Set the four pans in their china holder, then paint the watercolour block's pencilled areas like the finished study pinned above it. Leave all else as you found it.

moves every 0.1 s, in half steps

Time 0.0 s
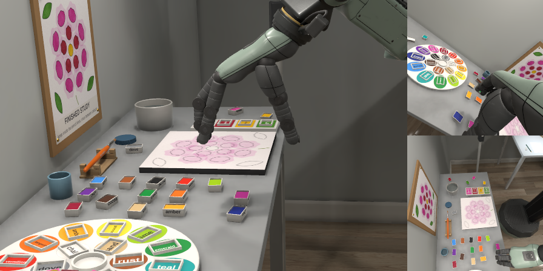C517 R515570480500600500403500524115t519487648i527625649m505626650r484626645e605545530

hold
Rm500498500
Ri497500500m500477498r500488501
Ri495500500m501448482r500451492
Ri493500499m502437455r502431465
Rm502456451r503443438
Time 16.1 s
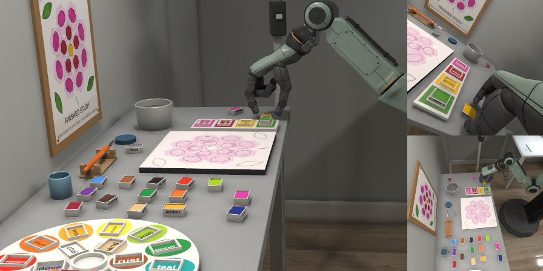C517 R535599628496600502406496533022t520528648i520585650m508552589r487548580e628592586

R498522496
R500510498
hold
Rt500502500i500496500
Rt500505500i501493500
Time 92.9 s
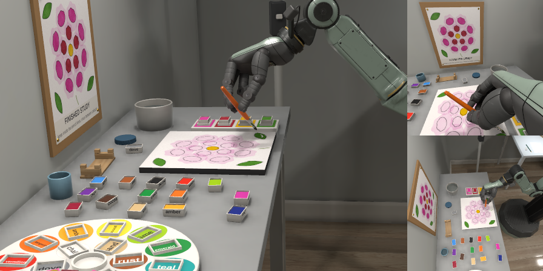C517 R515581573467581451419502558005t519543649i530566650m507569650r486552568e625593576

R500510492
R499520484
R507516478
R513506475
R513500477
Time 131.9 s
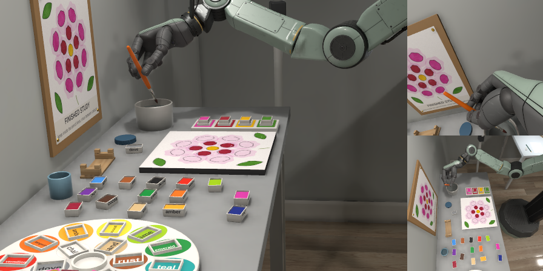C517 R461569616468561428411506545006t520542649i531566650m508569650r486552568e581558608

R505550518
R487534511
R468512496
R471500477
R492498466
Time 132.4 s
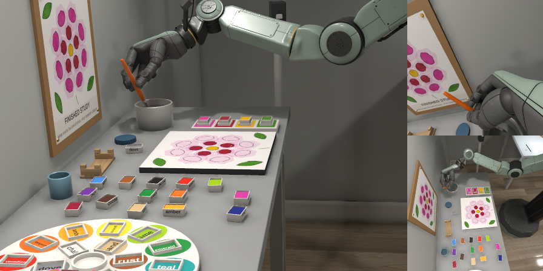C517 R457575615468561428411506545005t520542649i531566650m508569650r486552568e579556608

R518498469
R537498478
R540500500
R529500521
R506500534
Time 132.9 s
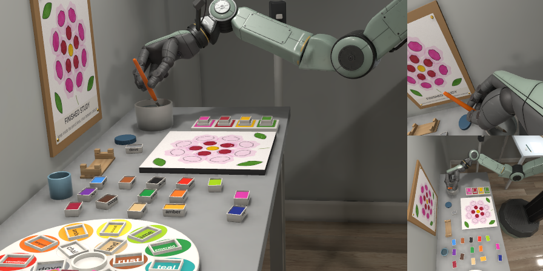C517 R464575614468561428411506545005t520542649i531566650m508568650r486552568e585564605

R482500535
R465498520
R460500500
R473500479
R494500466
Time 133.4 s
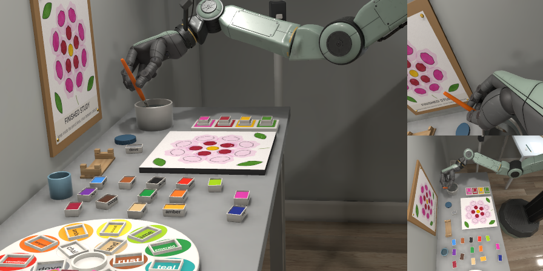C517 R457575615468561428411506545005t520542649i531566650m508569650r486552568e579556608

R518500467
R537498478
R540500500
R527496519
R499478520
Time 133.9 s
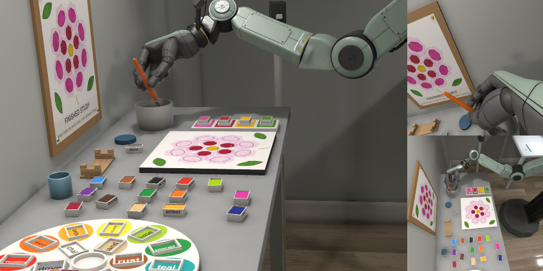C517 R464574614468561428411506545005t520542649i531566650m508568650r486552568e585564605

R475460511
R476448503
R494448498
R516458491504498498500
R531476478506496496500
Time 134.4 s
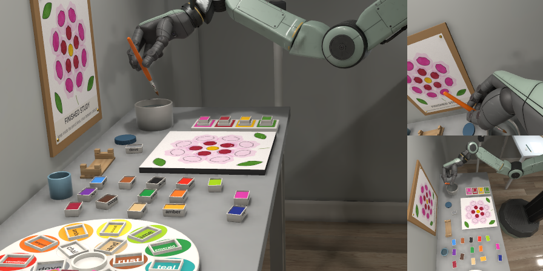C517 R463562613469563429411506544005t520542649i531566650m508569650r486552568e581558607

R548500462512496491500
R564516449517496489500
R573530442519496489500
R573538444520498491500
R568542451518502493500
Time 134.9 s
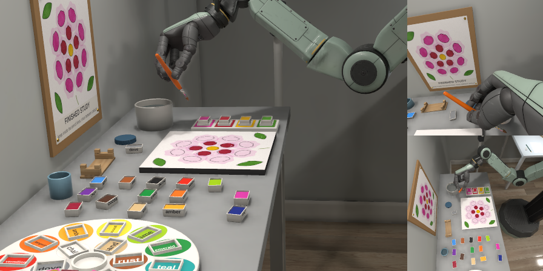C517 R481569600475576440411506545005t520542649i531566650m508569650r486552568e590571598

R558540457514502497500
R537538472508500498500
R515534487504500498500
R504522498
hold
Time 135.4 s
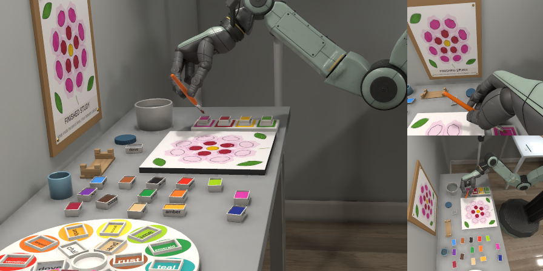C517 R488577595475580445411504546005t520542649i531566650m508569650r486552568e598579591

hold
hold
R500514498
R500528496
R499522488
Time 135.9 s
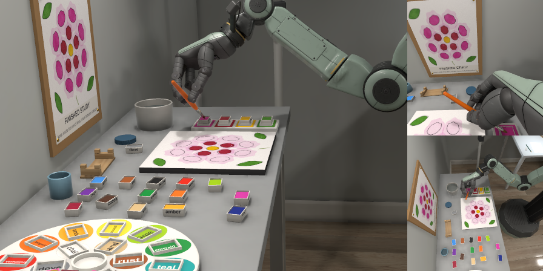C517 R488581595476580445411505546005t520542649i531566650m508568650r486552568e600580590

R497506486
R500500498
R503500512
R503500520
R503500518t503518494m500495498
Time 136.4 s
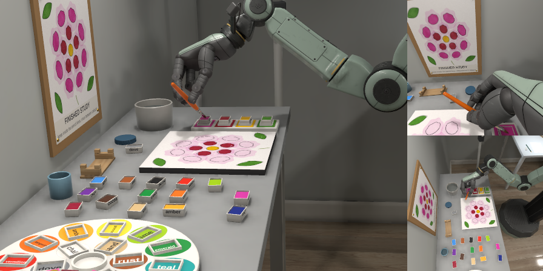C517 R488581596476580445411505546005t520542649i531566650m508568650r486552568e600580591

R502500502
R497498486
R495498480
R495500482
R500502498
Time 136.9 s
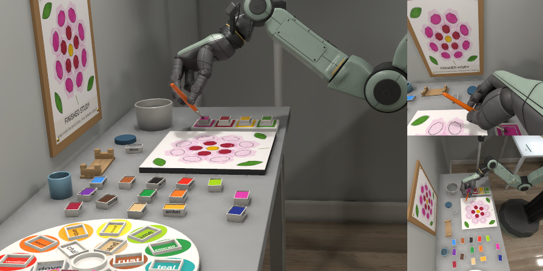C517 R487581593476580445411505546005t520542649i531566650m508569650r486552568e600580590

R503500512
R503500516
R503498514
R502492510
R502482502
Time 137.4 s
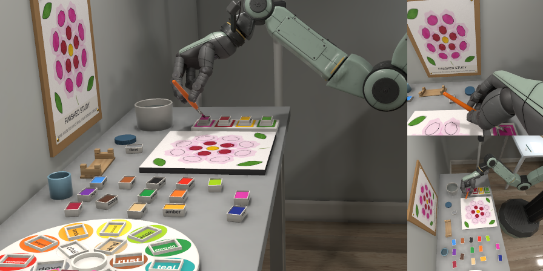C517 R488579597476580445411505546006t520542649i531566650m508569650r486552568e600580591

R501472484
R500468462502498498500
R501478432506498498500
R501492408506498498500
R503508404500500500500
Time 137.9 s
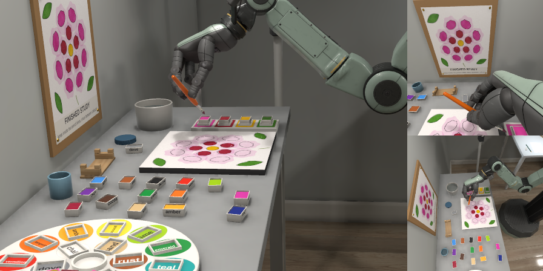C517 R488574580477582447411504545006t520542649i531566650m508569650r486552568e598580585

R502518418494502502500
R503530448
R501532478496500502500
R500522494
hold
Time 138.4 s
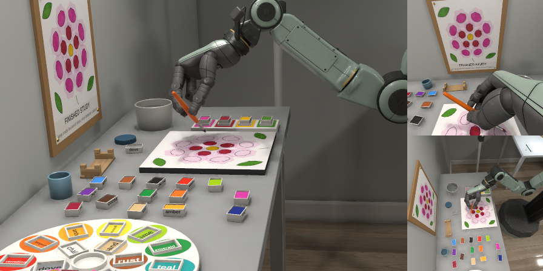C517 R489581570475579445411504546006t520542649i531566650m508569650r486552568e603583579

R502500500
R502500500
R500502500
R498512494
R499522486
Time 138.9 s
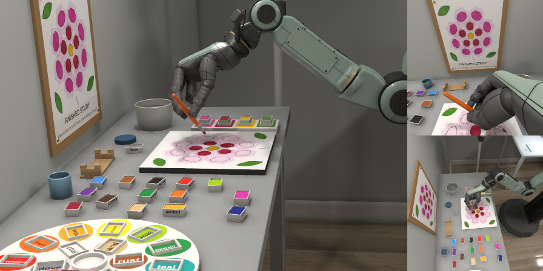C517 R489582569475579444411505546006t520542649i531566650m508569650r486552568e603584579

R513516485
R525506487
R521500487
R511500485t505518494
R497500482
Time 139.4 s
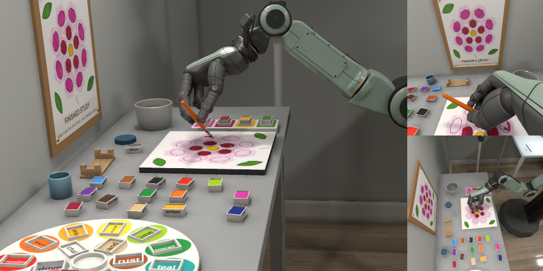C517 R493584565475579445411504546006t520543649i531566650m508569650r486552568e608586577

R489500483
R481500485
R475500487
R474500493
R474500501
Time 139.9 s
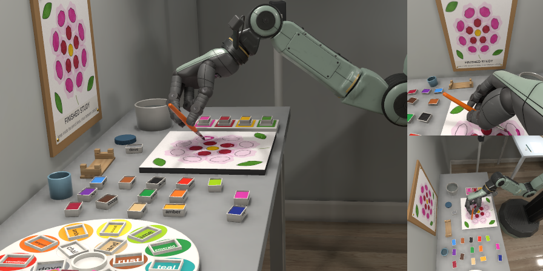C517 R487584562476580445411505546005t520543649i531566650m508569650r486552568e604584576

R478500509
R483500515
R493498520
R507500522
R517500517
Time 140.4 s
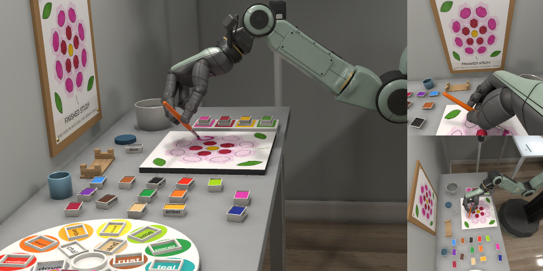C517 R485584567475579445411505546005t520542649i531566650m508569650r486552568e601583578

R523500511
R522500505
R522502499
R520500491
R515500487
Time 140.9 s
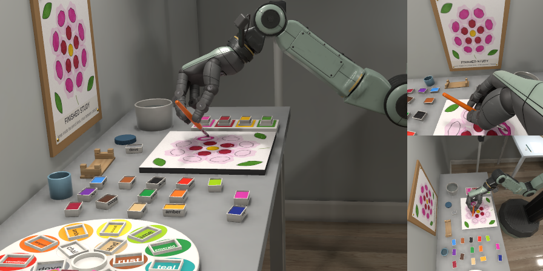C517 R491584567475579445411504546006t520543649i531566650m508569650r486552568e606585578

R505500484
R493502484
R483502487
R477500489
R474498497
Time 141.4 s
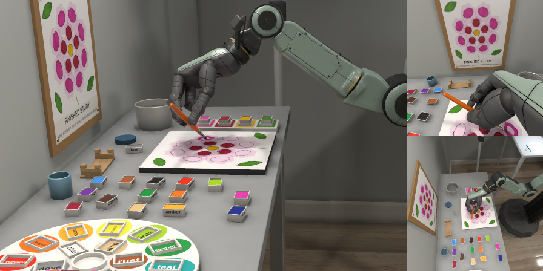C517 R488584563476580445411505546005t520542649i531566650m508569650r486552568e604584576

R476498505
R487500513
R501500518
R515500513
R524500507
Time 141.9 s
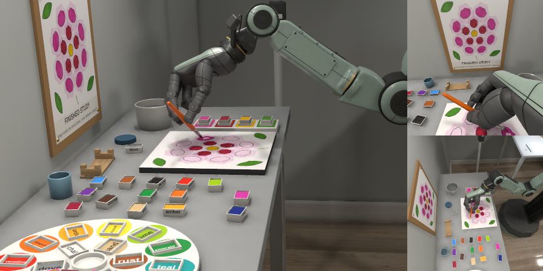C517 R487584566475579445411504546006t520543649i531566650m508569650r486552568e603584578

R524500501
R520502497
R506500492
R493500488
R484500491
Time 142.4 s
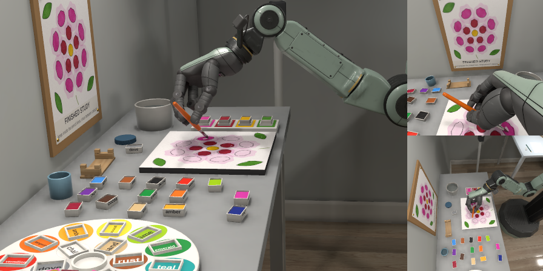C517 R489584565475580445411504546006t520543649i531566650m508569650r486552568e605585577

R482500495
R484500501
R490500504
R506500506
R520498507
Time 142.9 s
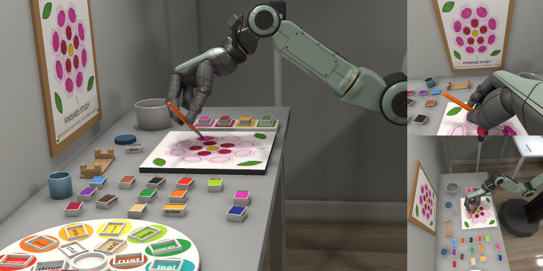C517 R488584565475580445411505546005t520542649i531566650m508569650r486552568e603584577

R518492509
R512484509
R530482506
R556486501500500498500
R570494498
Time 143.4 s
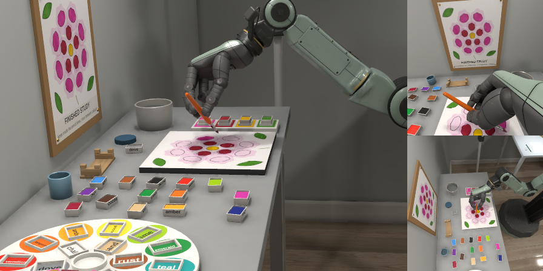C517 R498581567475580445412505546006t520543649i531566650m508569650r486552568e608586578

R568500499
R542502500
R514502499
hold
hold
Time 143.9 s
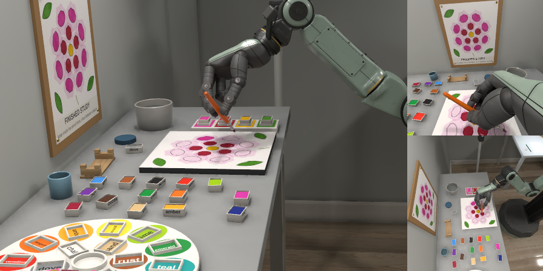C517 R505581567476580445411505546006t520543649i531566650m508569650r486552568e615589577

R498512490
R497524482
R505520474
R511506471
R505498476
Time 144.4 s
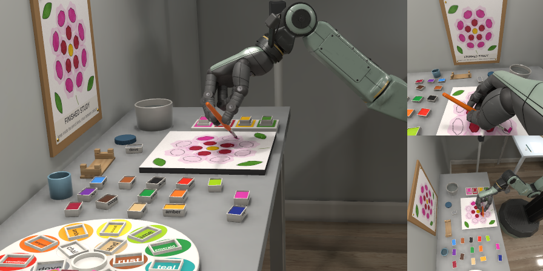C517 R506584561476580445411505546006t520543649i531566650m508569650r486552568e617590575

R495500480
R483500489
R478500495
R476500501
R476500509
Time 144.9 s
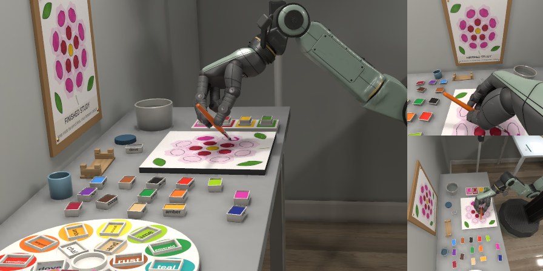C517 R501584559476580445411505546005t520542649i531566650m508569650r486552568e614589574

R479500515
R483500519
R491500520
R501500522
R511500517
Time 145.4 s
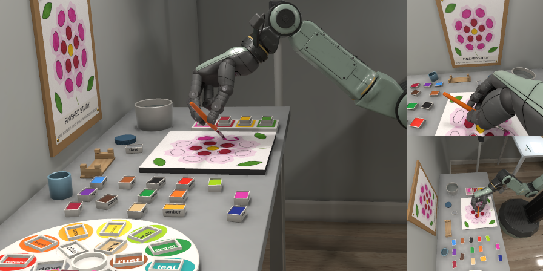C517 R498584564476580445411505546005t520542649i531566650m508569650r486552568e611588576

R519500511
R524500503
R526500495
R521502487
R515502481
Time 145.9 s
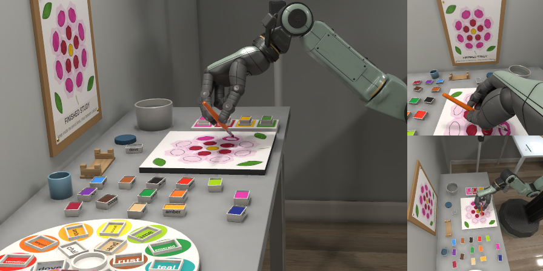C517 R504584564476580445411505546006t520543649i531566650m508569650r486552568e616590576

R507500480
R499498478
R489500485500500500500
R482500495
R478500503
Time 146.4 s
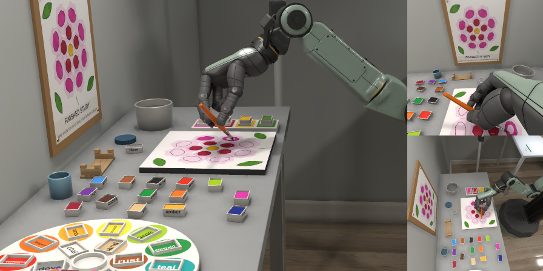C517 R502584560476580445411505546006t520542649i531566650m508569650r486552568e615590574

R477500511
R483500517
R489500521
R503500518
R516500509
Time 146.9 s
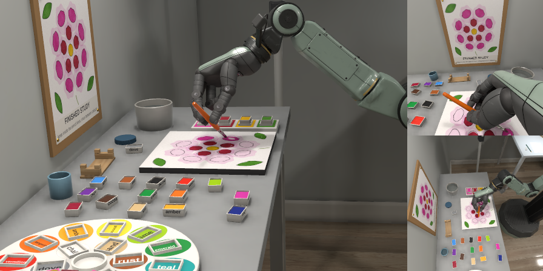C517 R500584564476580445411505546005t520542649i531566650m508569650r486552568e612588576

R522500499
R521500489
R515502483
R507502482
R493500488
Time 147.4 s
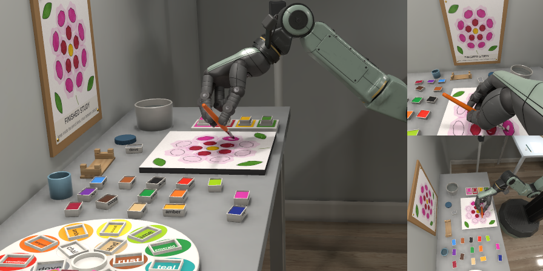C517 R504584561476580445411505546005t520543649i531566650m508569650r486552568e616590575

R484498499
R480500507
R483500513
R495500512
R504500508
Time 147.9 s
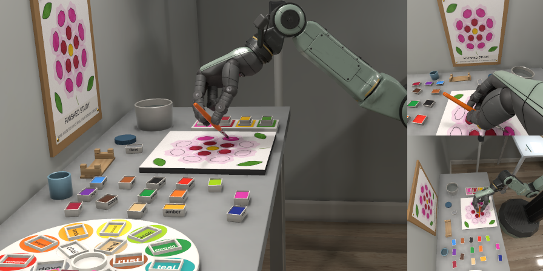C517 R500584563476580445411505546005t520542649i531566650m508569650r486552568e613589576

R514500497
R517498489
R512492495
R508484504
R521482487
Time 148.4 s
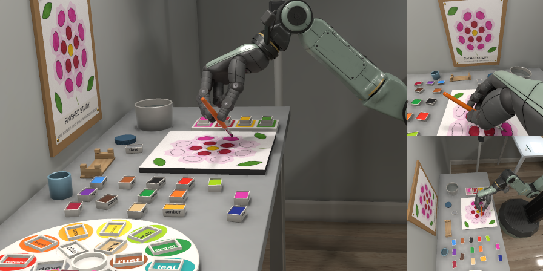C517 R504582562475580445412505546006t520543649i531566650m508569650r486552568e615589575

R538486464
R548494452
R544498454498500500500
R527500473
hold
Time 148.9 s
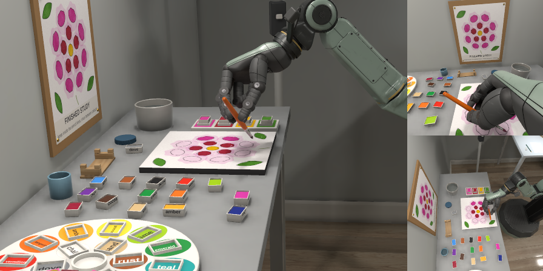C517 R514581552475579444412505547006t520543649i531566650m508569650r486552568e622592572

hold
hold
R498512492
R493524482
R493518476
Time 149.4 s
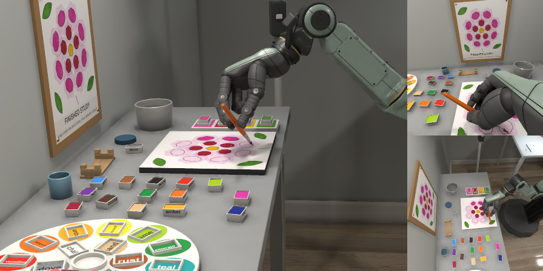C517 R513584550476579444412505546006t520543649i531566650m508569650r486552568e623592571

R495506474
R489500479
R481500487
R478500501
R481500511
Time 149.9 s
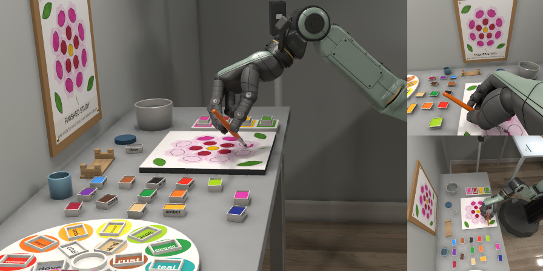C517 R509584547476579444412505546005t520542649i531566650m508569650r486552568e621591570

R485500519
R489500523
R495500524
R503500524
R509500522
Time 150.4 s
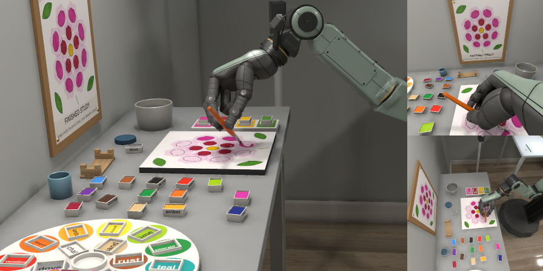C517 R507584553475579444412505546005t520542649i531566650m508569650r486552568e619591572

R515500515
R518500507
R522502499
R519502487
R515500477
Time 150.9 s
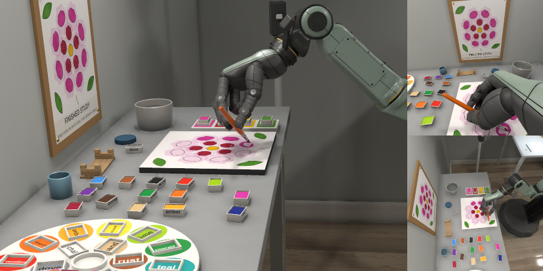C517 R512584553475579444412505546006t520543649i531566650m508569650r486552568e623592572

R505500474
R497500476
R489500481
R483500483
R482500495
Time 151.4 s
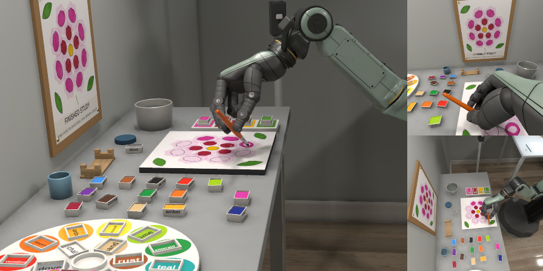C517 R510584547476579444412505546006t520543649i531566650m508569650r486552568e622592570

R482500509
R487500519
R493500522
R501500524
R509500522
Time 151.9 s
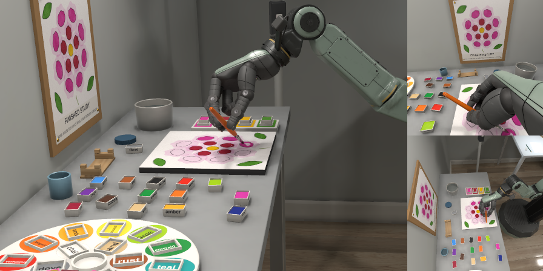C517 R508584552475579444412505546005t520542649i531566650m508569650r486552568e620591572

R517500511
R520500497
R515500485
R505500478
R495500476
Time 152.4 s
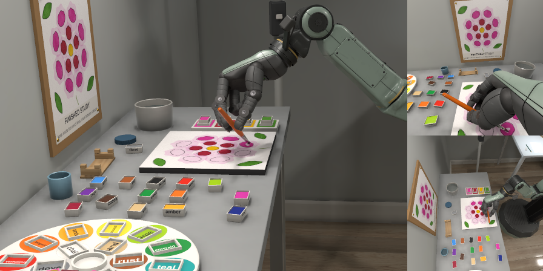C517 R511584550475579444412505546006t520543649i531566650m508569650r486552568e623592571

R489500483
R488500495
R488500509
R493500518
R499500522
